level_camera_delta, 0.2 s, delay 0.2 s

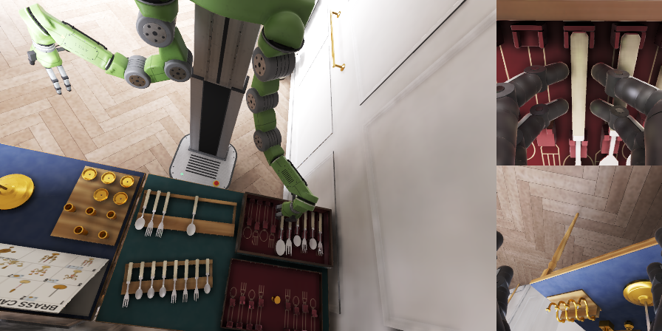R -613 839 718, -31 95 -2, 73 23 -65, 126, tips 18 -74 147, 18 74 147, -18 74 147, -18 -74 147. L 418 1064 266, 0 100 -1, 99 0 -15, 19, tips 19 18 147, 18 -17 147, -18 -17 146, -18 19 146. Base. Camera 1100, 20 88 43, 97 -22 0

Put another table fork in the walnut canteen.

R500500500m500500500 L446469504500500500501t500500500i500499500m500500500r500499501 B500500500
